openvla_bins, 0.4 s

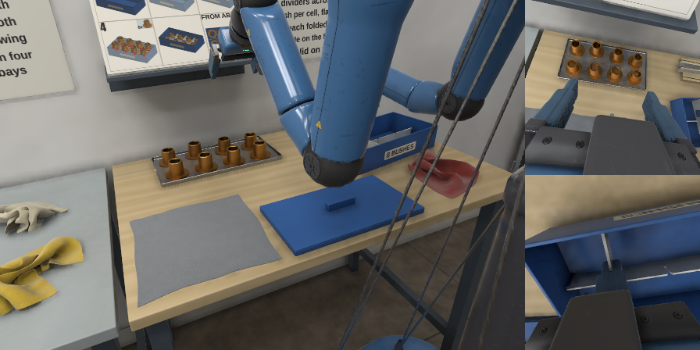R 295 -122 1138, 6 88 47, 85 -28 43, 2. L -68 -254 834, -25 28 93, 92 -22 31, 94. Base. Camera 500, -5 -88 -47

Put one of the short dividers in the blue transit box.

129 142 135 128 128 128 1 128 128 128 128 128 128 255 128 128 128
